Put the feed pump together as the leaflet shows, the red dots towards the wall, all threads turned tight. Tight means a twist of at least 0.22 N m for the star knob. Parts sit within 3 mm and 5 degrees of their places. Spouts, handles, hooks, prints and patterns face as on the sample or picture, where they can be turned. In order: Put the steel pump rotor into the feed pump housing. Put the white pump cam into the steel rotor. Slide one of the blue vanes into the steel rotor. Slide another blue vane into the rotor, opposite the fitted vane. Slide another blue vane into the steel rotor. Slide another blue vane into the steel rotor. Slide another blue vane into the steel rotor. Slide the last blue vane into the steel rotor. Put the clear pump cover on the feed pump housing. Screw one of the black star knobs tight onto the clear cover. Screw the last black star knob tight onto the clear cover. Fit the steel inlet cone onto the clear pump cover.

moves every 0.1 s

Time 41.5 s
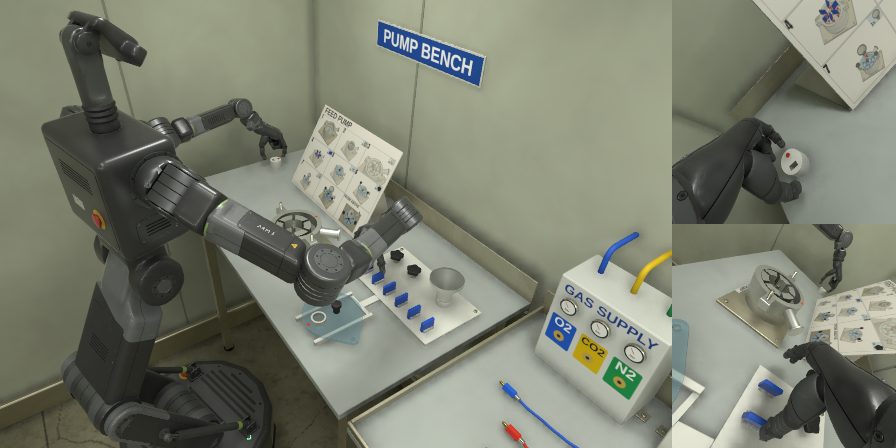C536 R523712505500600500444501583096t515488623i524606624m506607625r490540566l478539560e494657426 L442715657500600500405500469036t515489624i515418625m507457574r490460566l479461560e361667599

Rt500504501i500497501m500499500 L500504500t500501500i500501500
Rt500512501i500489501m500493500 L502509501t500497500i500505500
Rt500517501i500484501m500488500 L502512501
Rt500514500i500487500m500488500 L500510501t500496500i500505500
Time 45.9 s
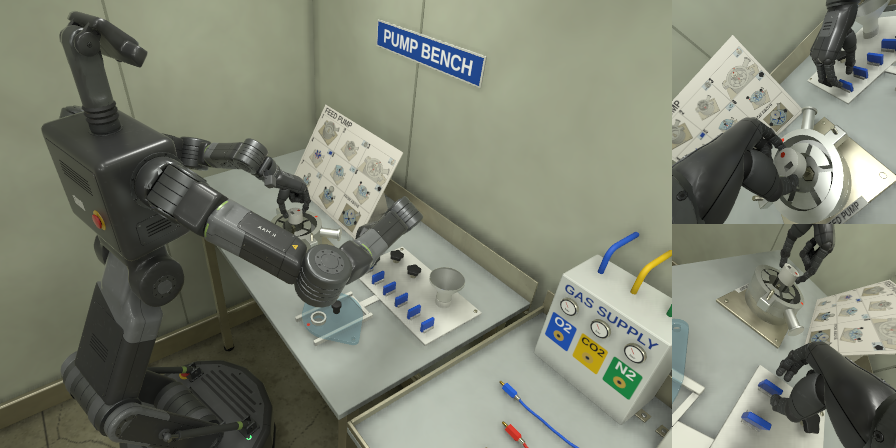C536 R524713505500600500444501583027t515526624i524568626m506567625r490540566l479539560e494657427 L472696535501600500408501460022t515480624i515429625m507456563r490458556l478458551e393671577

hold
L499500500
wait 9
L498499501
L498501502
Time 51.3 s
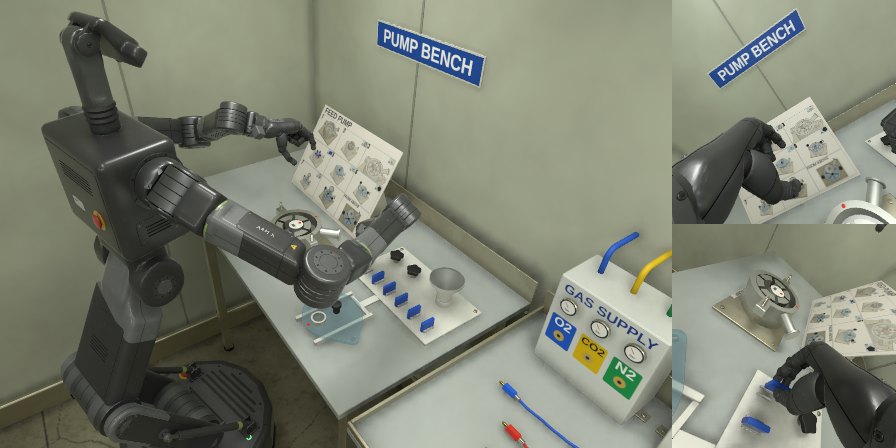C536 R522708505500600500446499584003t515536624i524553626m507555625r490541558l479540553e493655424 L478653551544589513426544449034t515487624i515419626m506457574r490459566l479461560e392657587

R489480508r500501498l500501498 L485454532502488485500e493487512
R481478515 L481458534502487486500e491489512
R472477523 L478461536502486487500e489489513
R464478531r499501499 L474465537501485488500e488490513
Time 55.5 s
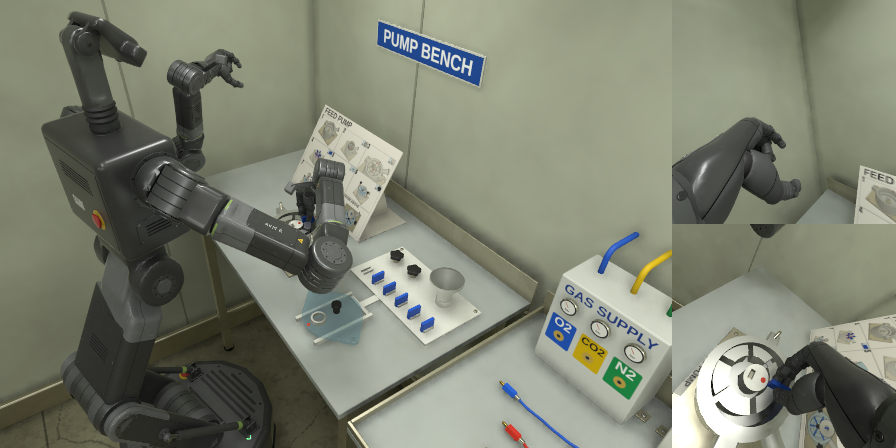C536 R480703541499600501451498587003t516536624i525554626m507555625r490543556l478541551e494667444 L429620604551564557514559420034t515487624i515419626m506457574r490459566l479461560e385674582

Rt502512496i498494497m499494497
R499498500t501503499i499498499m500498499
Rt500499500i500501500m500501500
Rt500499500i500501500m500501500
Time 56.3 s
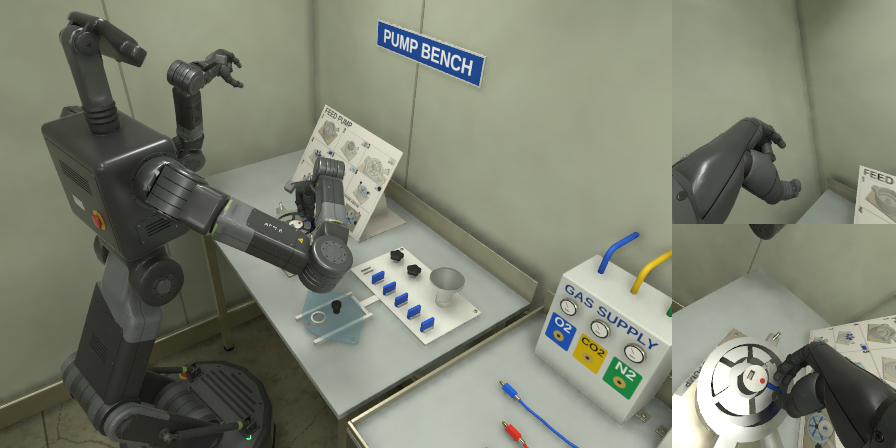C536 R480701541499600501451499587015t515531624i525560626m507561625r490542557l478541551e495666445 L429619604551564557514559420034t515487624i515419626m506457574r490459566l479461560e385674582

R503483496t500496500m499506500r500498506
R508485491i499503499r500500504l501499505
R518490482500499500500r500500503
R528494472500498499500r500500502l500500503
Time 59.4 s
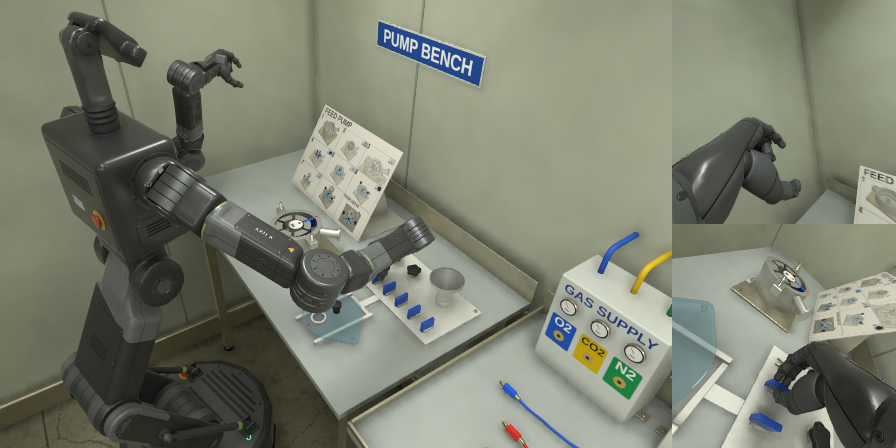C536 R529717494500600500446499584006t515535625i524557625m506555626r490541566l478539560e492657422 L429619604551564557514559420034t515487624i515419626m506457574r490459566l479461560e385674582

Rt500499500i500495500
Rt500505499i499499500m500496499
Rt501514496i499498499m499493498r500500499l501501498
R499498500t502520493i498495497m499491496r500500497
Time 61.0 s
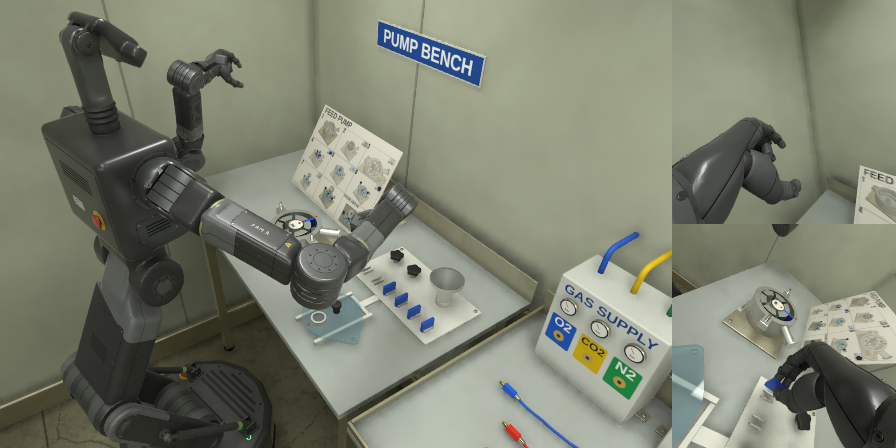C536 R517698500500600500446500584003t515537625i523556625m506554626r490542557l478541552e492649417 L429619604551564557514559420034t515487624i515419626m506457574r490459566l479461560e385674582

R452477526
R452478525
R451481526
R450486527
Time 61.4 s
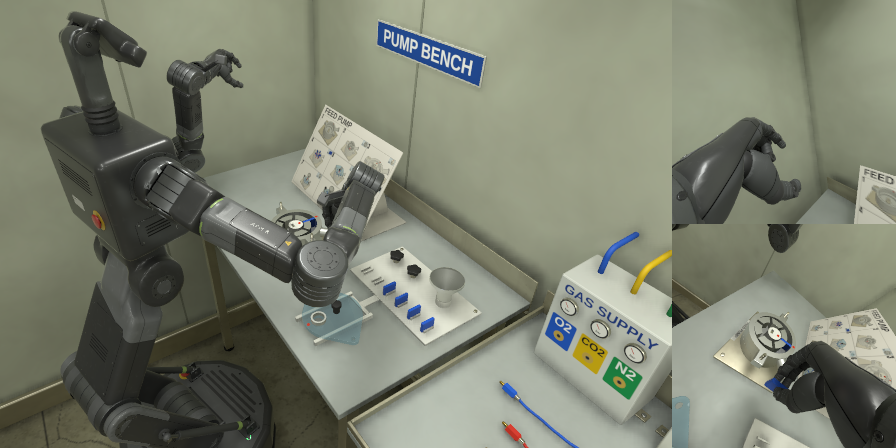C536 R498690511500600500446500584003t515537625i523556625m506554626r490542556l478541551e493649419 L429619604551564557514559420034t515487624i515419626m506457574r490459566l479461560e385674582

R449492527
R449497527
R449502527
R451506526
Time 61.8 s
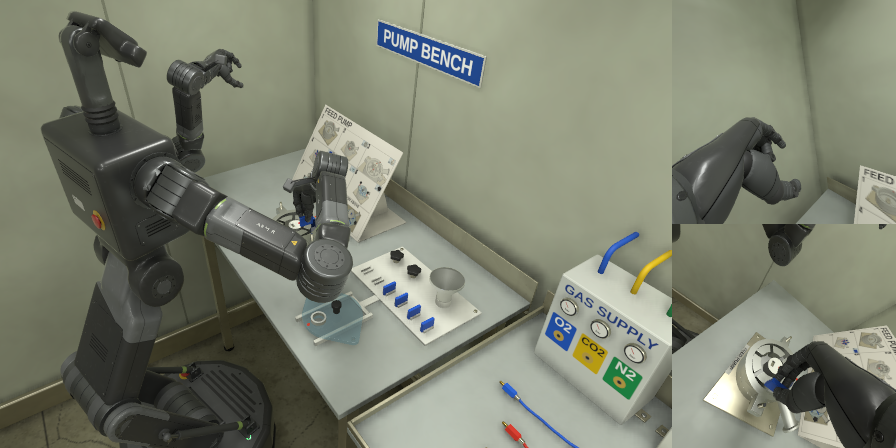C536 R478688521500600500446500584003t515537625i523556625m506554626r490542556l478541551e495655427 L429619604551564557514559420034t515487624i515419626m506457574r490459566l479461560e385674582

R458509522
R466510518
R478510511
R487509506t500517494r499501499l500501500
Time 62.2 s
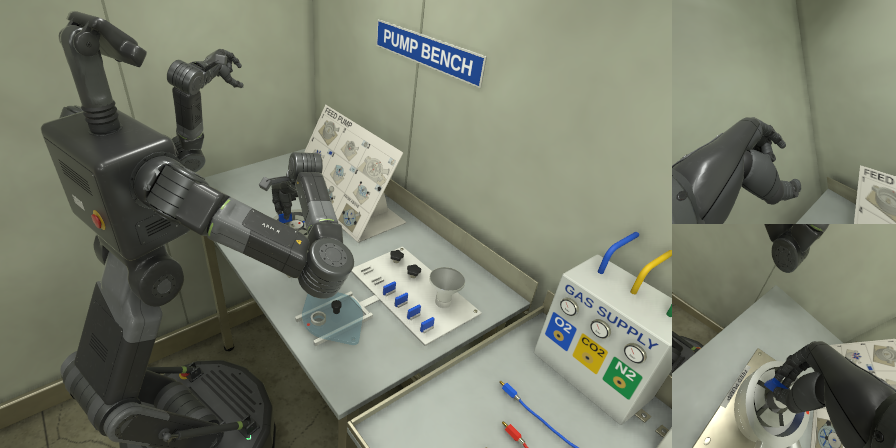C536 R464693529500600500446500584003t515537625i523556625m506554626r490542556l478541551e495662436 L429620604551564557514559420034t515487624i515419626m506457574r490459566l479461560e385674582

R494508502
R496507501
R498507501
R498507500
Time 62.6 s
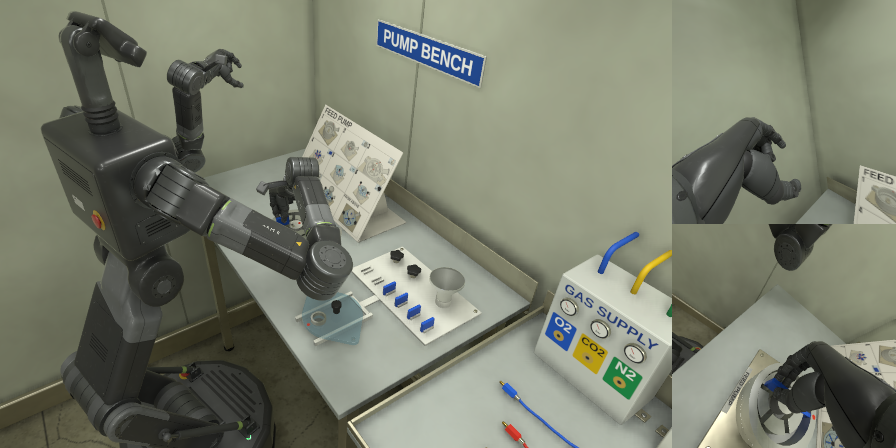C536 R463696530500600501446499584003t515537625i523556625m506554626r489543556l478542551e494664437 L429619604551564557514559420034t515487624i515419626m506457574r490459566l479461560e385674582

hold
R499501500
hold
hold
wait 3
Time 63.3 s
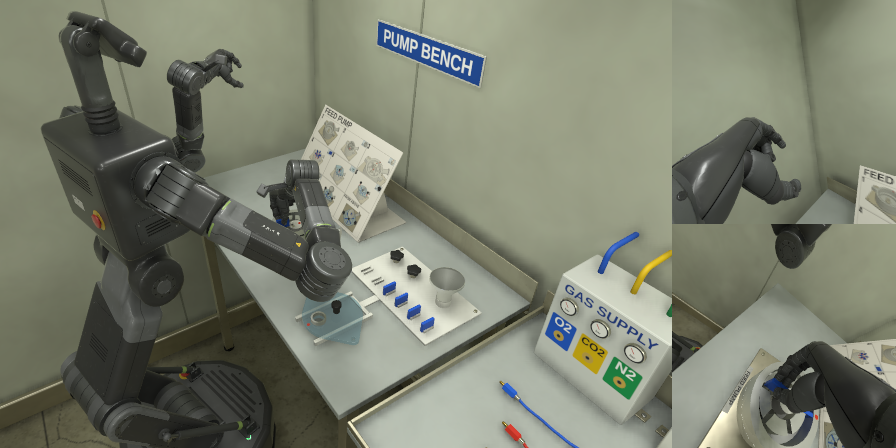C536 R463697530500600501446499584003t515537625i523556625m506554626r489543556l478542551e494664437 L429619604551564557514559420034t515487624i515419626m506457574r490459566l479461560e385674582

hold
Rt499516494m499488493
hold
hold
R498499500499499499500
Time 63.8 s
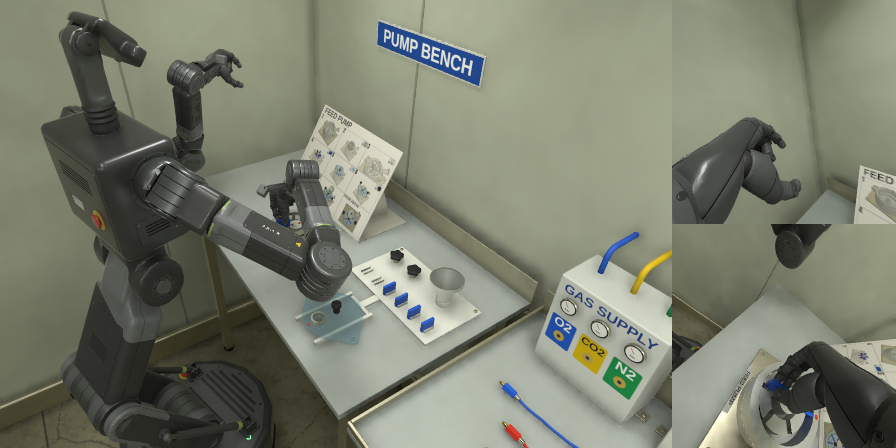C536 R463697530500600501446499584003t514536625i523555625m504554625r489543556l478542551e494664437 L429619604551564557514559420034t515487624i515419626m506457574r490459566l479461560e385674582

R498500500499497499500
R498501501499496499500
R498502501499495499500
R498502501499496499500
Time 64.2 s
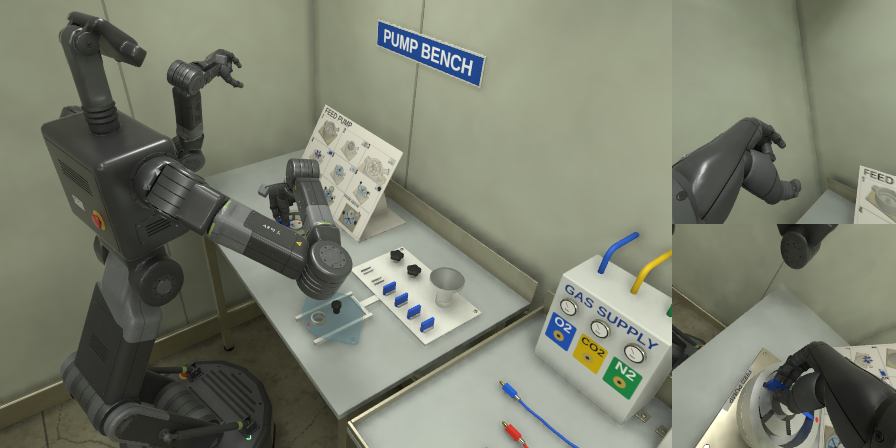C536 R463698530501600499442501582003t514536625i523555625m504554625r489543556l478542551e494664438 L429619604551564557514559420034t515487624i515419626m506457574r490459566l479461560e385674582

R498503501499497499500
R498504500
R498505500
R499505500
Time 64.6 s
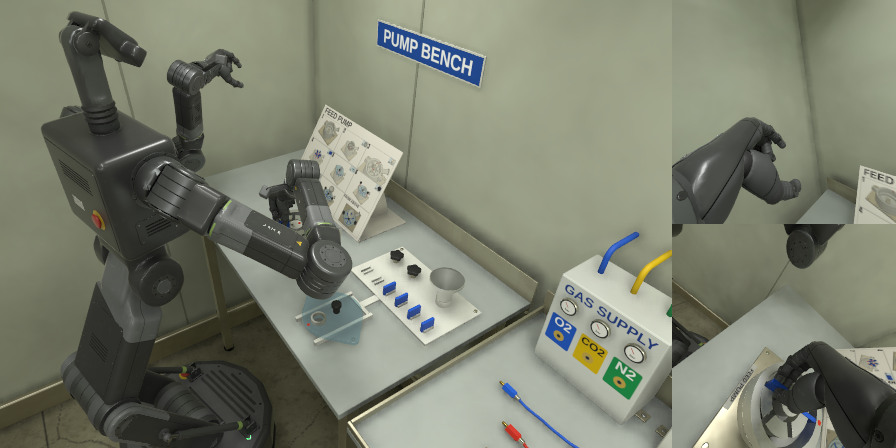C536 R462700530502600498440502580003t514536625i523555625m504554625r489543556l478542551e494665439 L429619604551564557514559420034t515487624i515419626m506457574r490459566l479461560e385674582

R499505500
R499504500
R498504500
R498503500
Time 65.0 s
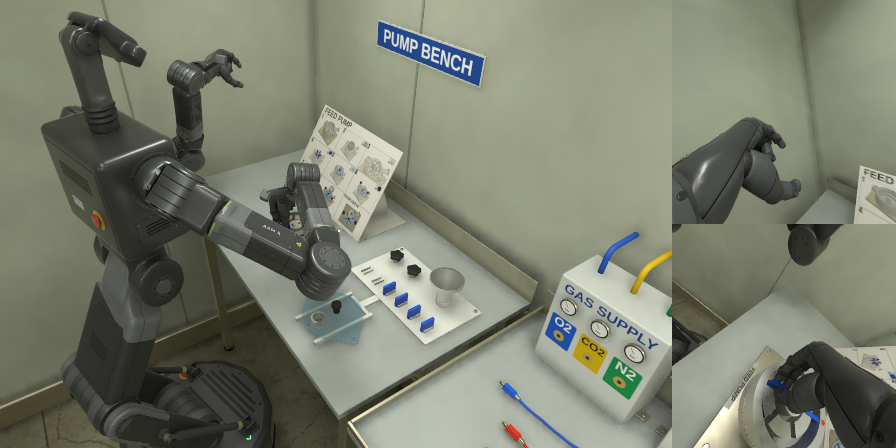C536 R462702530502600498440502580003t514536625i523555625m504554625r489543556l478542551e494666439 L429619604551564557514559420034t515487624i515419626m506457574r490459566l479461560e385674582

hold
R499499500
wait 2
R499498500t500508498i500496499m501494497
R499497500t500501500i500499500m500499500
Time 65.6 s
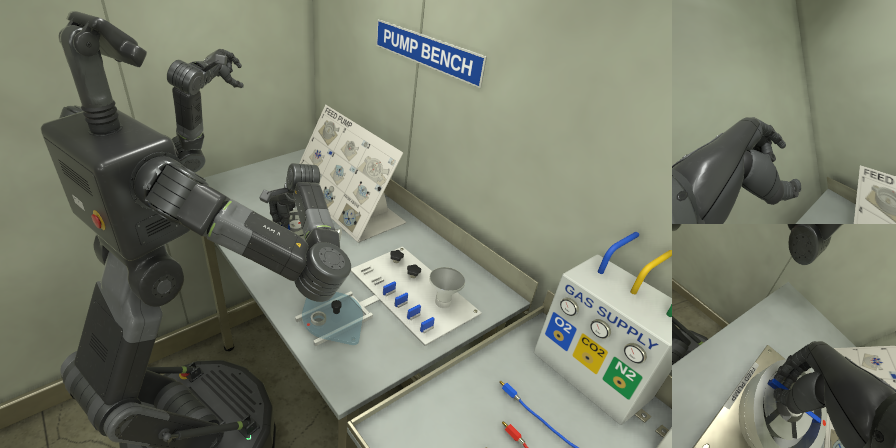C536 R462703530502600498440502580004t514536625i524555626m505554626r489543556l478542551e494666439 L429619604551564557514559420034t515487624i515419626m506457574r490459566l479461560e385674582

Rt500499500i500501500m500501500
Rt500499500i499502500m499502500
Rt500499499i500503499m499502499
R498498500t500498500i500503500m499503500
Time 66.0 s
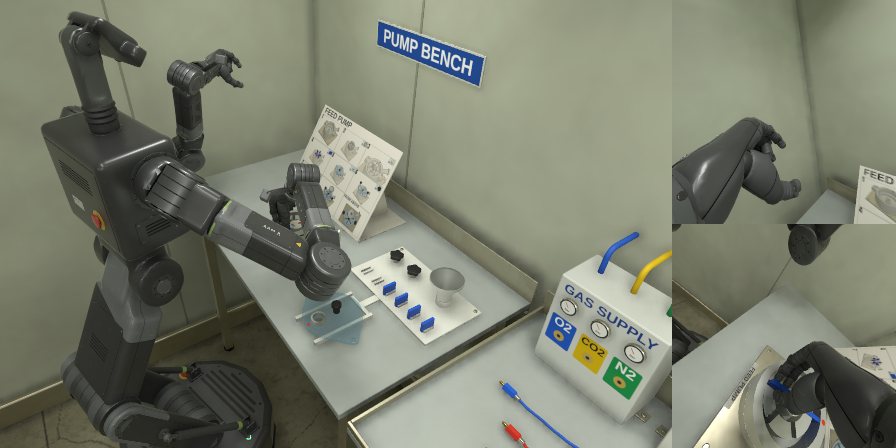C536 R463702530502600498440502580008t514534625i523558625m504556625r489543556l478542551e494666439 L429619604551564557514559420034t515487624i515419626m506457574r490459566l479461560e385674582

R498492500t500493500i500508500m500509500r500499504l501498502
R499486500t501494500m502509500l500499503
R502483498i500505500r500498507l501498505
R507483494l500499503
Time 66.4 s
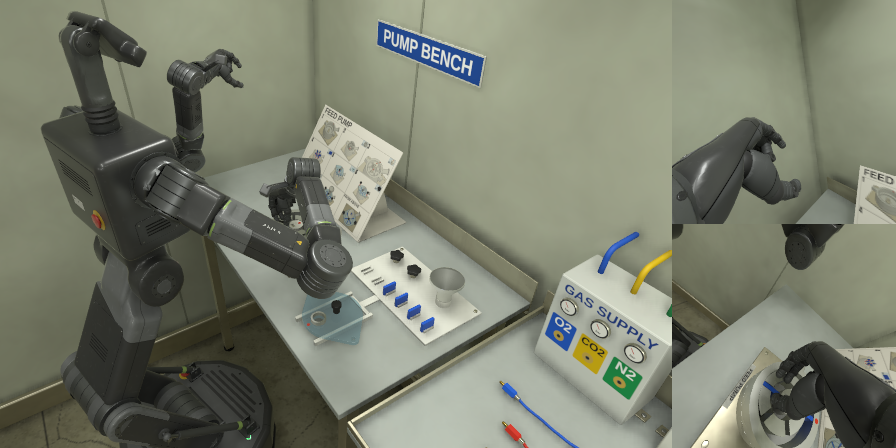C536 R463697529502600498440502580022t515528625i523565625m505565625r490541561l478540555e494665439 L429619604551564557514559420034t515487624i515419626m506457574r490459566l479461560e385674582

R517484488r500500504
R527485481500501500500m501500500r500500502l500500502
R538487475r500500502
R544490471
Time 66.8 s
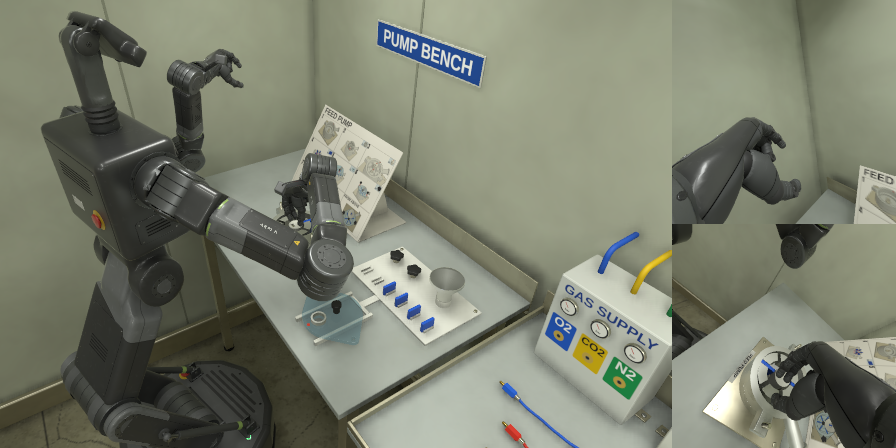C536 R476692522502600499441502581023t515528625i523565625m506565625r490541565l478540557e495658431 L429619604551564557514559420034t515487624i515419626m506457574r490459566l479461560e385674582

R547495469t500501500r500500502l501500502
R548500469501501500500
R548504469
R547508469500501500500l500499501
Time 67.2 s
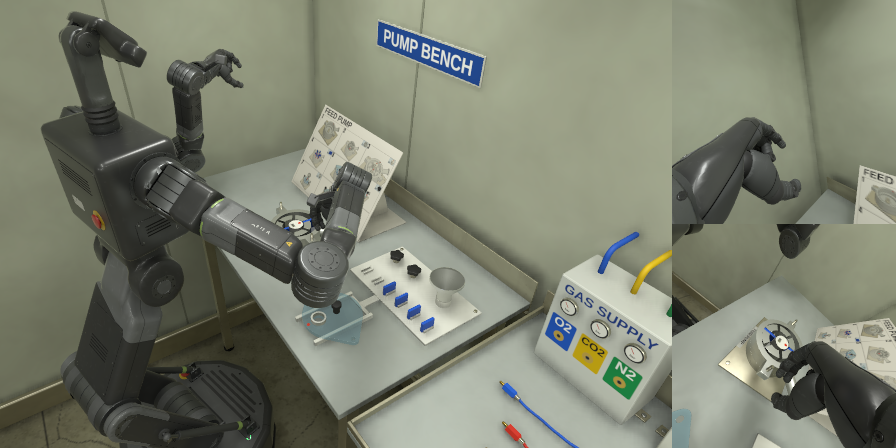C536 R495693509501600500442501581022t515529625i523565625m506565625r490541566l479540559e493649419 L429619604551564557514559420034t515487624i515419626m506457574r490459566l479461560e385674582

R546512469
R546515470500501500500
R546516470l501500500
R546517470
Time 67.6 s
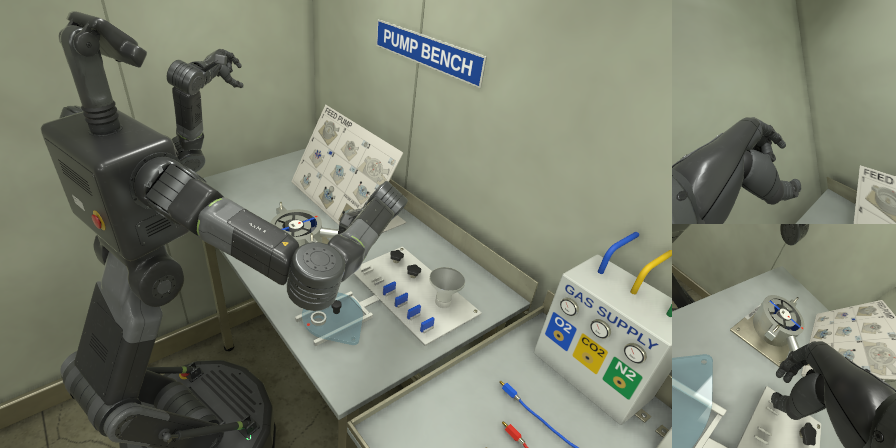C536 R514699497500600500442500582022t515529625i523565625m506565625r490541566l479539560e491646414 L429619604551564557514559420034t515487624i515419626m506457574r490459566l479461560e385674582

R546518471500501500500
R544519471
R540519474
R534519478
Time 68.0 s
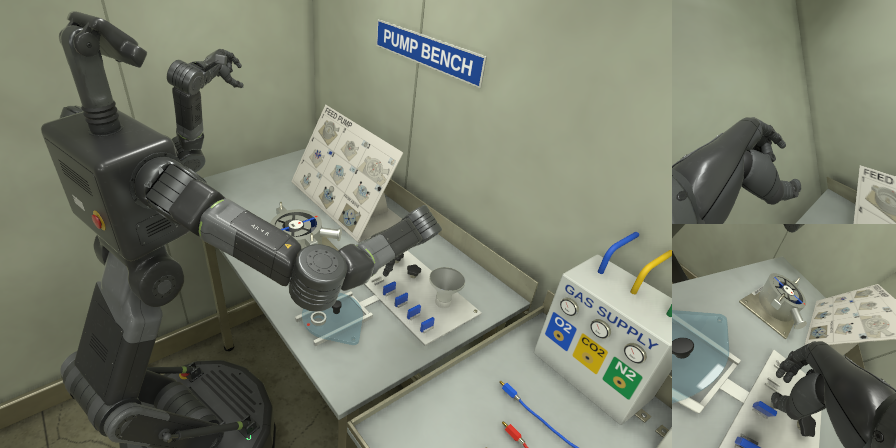C536 R532707486500600500443500582022t515529625i523565625m506565625r490541566l479539560e492650417 L429619604551564557514559420034t515487624i515419626m506457574r490459566l479461560e385674582

R521519486
R510517493
R501511498
hold
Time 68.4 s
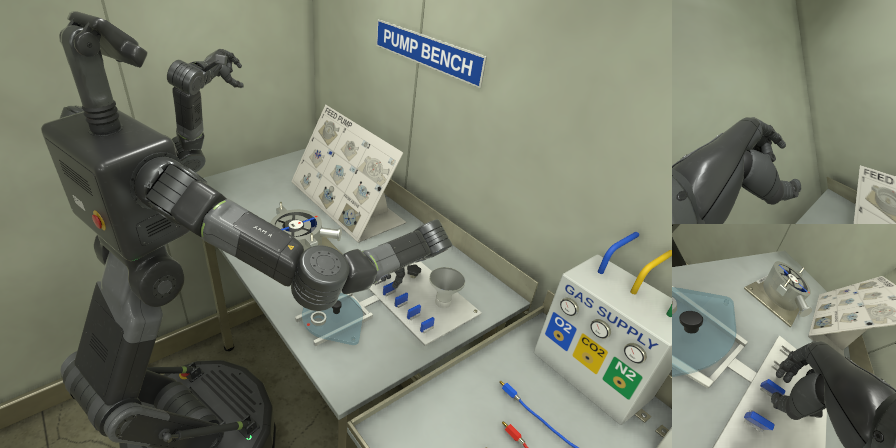C536 R536713483500600500443500582022t515529625i523565625m506565625r490541566l479539560e493653421 L429619604551564557514559420034t515487624i515419626m506457574r490459566l479461560e385674582

hold
hold
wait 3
R499503500500503500500t500505500i501495500m500495500
R499507500500504500500
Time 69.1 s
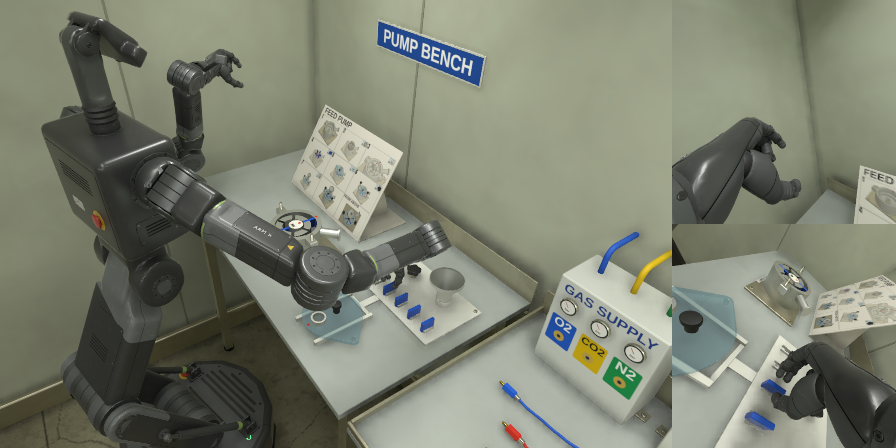C536 R536714483500600500444500583020t515529625i523564625m506565625r490541566l479539560e492653420 L429619604551564557514559420034t515487624i515419626m506457574r490459566l479461560e385674582

R498508500500503500500t500506500i500495500m500495500
R498507500t500505500i500495500m500495500
Rt500505500i500495500m500495500
Rt500505500i500494500m500494500
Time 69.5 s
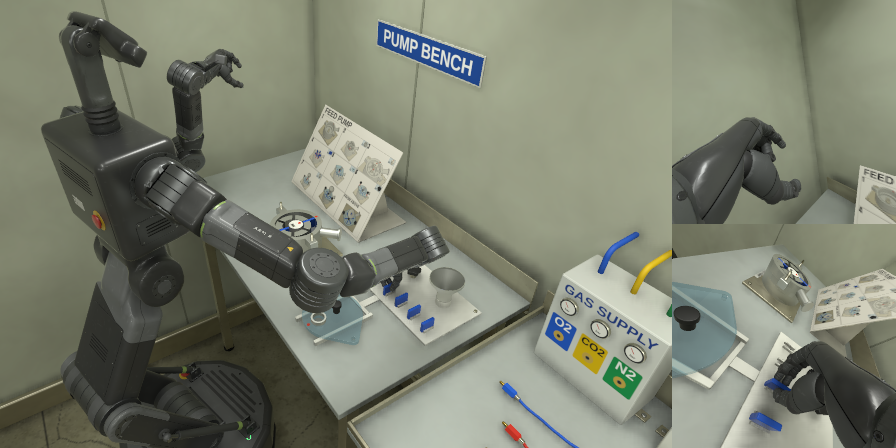C536 R536717483500600500446500584007t515536625i524558626m506558626r490541566l479539560e492654420 L429619604551564557514559420034t515487624i515419626m506457574r490459566l479461560e385674582

Rt500501500m500497500
R499499500t501507497i499497498m500497498r500500499
Rt501514494i498495497m499495496r500500497l500500498
Rt502519493i498493497m499493496l501500497
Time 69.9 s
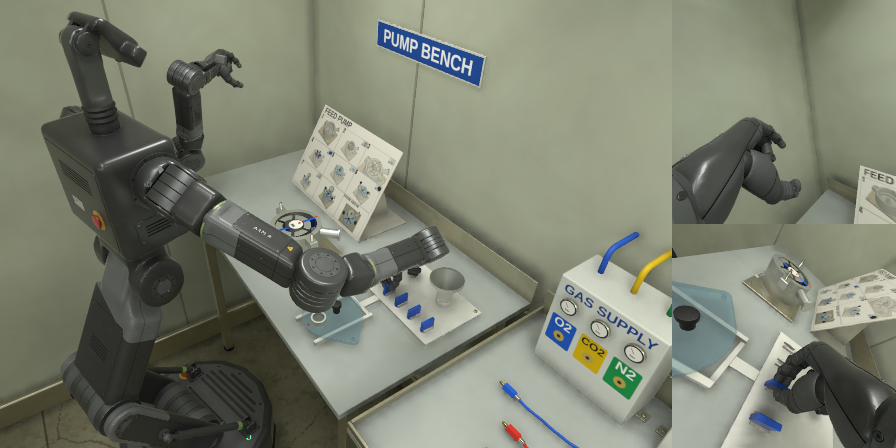C536 R536717483500600500446500584004t515537624i524556625m507556625r490541565l479539559e492654420 L429619604551564557514559420034t515487624i515419626m506457574r490459566l479461560e385674582

Ri498492497r500500497
R499497500t502516494r500500497l501501497
R499492500m500492496
R498486500r500500497l500500498
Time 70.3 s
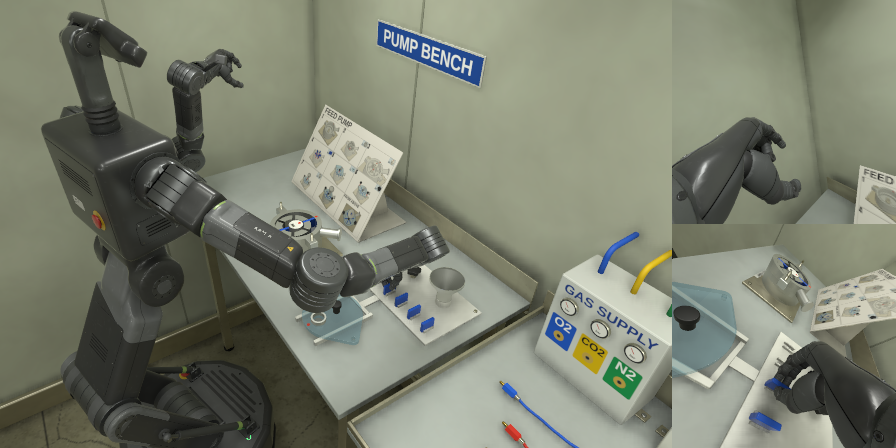C536 R536716483500600500446500584003t515538624i523556625m506557625r490541562l479540555e492654420 L429619604551564557514559420034t515487624i515419626m506457574r490459566l479461560e385674582

R498482500r500500497l500500498
R498481500
R497482502500499500500r500501497l500501498
R495482503500496500500
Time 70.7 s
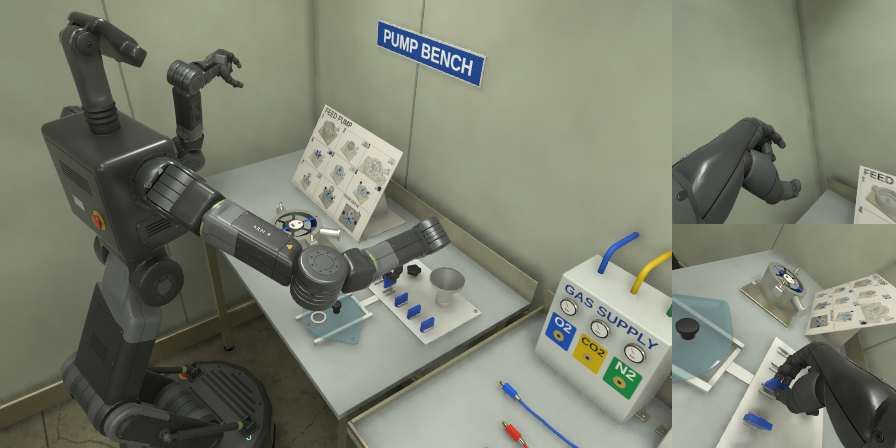C536 R536710483500600500446500584003t515538624i523556625m507557625r490541559l479540553e492651419 L429619604551564557514559420034t515487624i515419626m506457574r490459566l479461560e385674582

R492482506500493500500
R489482509500489500500r500501498l500501499
R482484514500482500500
R476484519500476500500
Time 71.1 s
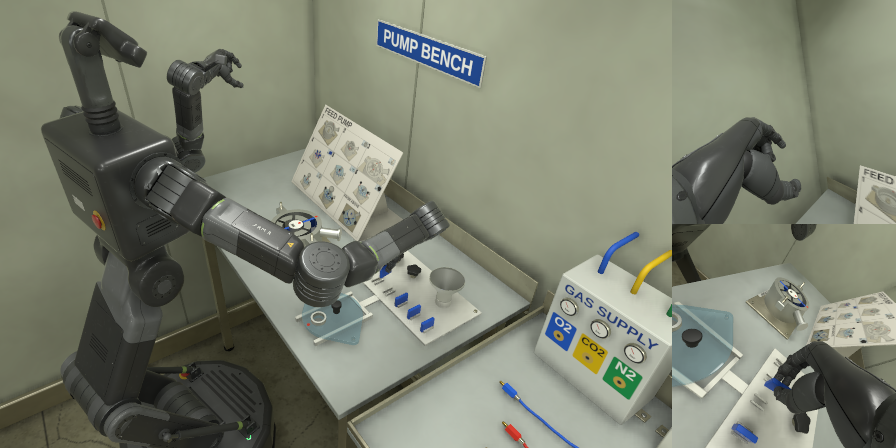C536 R532703487500600500434500575003t515538624i523556625m507556625r490542556l478541552e494651421 L429619604551564557514559420034t515487624i515419626m506457574r490459566l479461560e385674582

R471485523500471500500
R469485525500468500500
R468485525500467501500
R468486525500467501500
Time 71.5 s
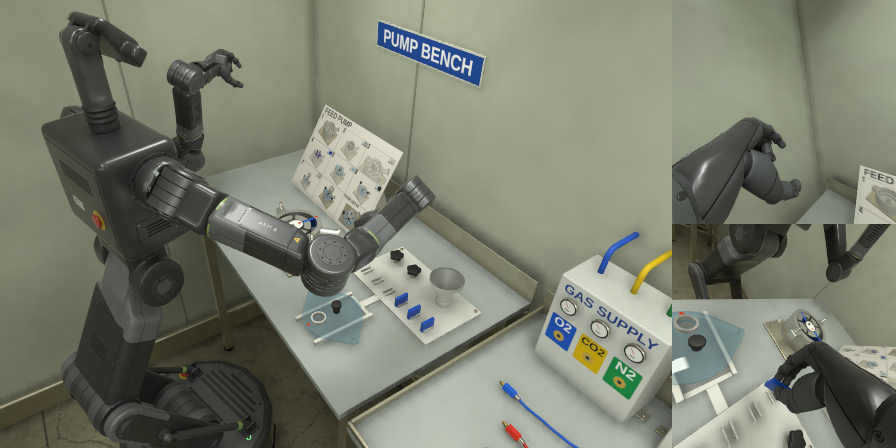C536 R520698496500600500409500541003t515538624i523556625m507557625r490542556l478541551e497654431 L429620604551564557514559420034t515487624i515419626m506457574r490459566l479461560e385674582

R468486525500467500500e509498531
R467487526500466500500e510489530
R467486526500467500500e511483531
R468487525500467500500e510481533
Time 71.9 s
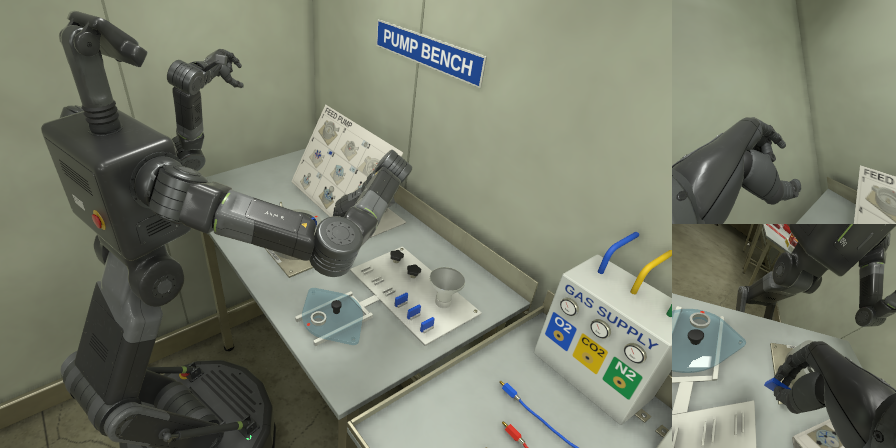C536 R508693506500600500400500496003t515538624i523556625m507556625r490542556l478541551e500651443 L429620604551564557514559420034t515487624i515419626m506457574r490459566l479461560e385674582

R468488525500467500500e508480534
R468489525500467500500e506480535
R467492525500467501500e504479537
R468495525500468501500e502478539
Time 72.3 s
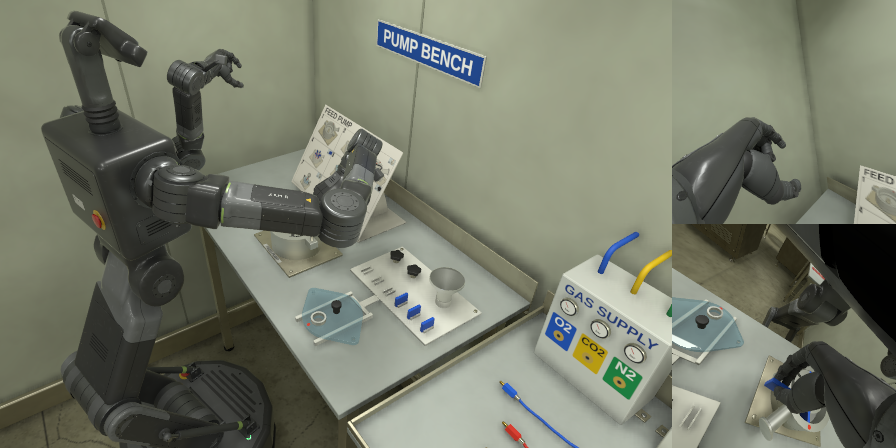C536 R496689516500600500412500452003t515538624i523556625m507556625r490542556l478541551e503643457 L429620604551564557514559420034t515487624i515419626m506457574r490459566l479461560e385674582

R468500525500468500500e500475542
R469505524500469500500e497476541
R473507520500473500500e494482539
R479507516500479500500e493488531
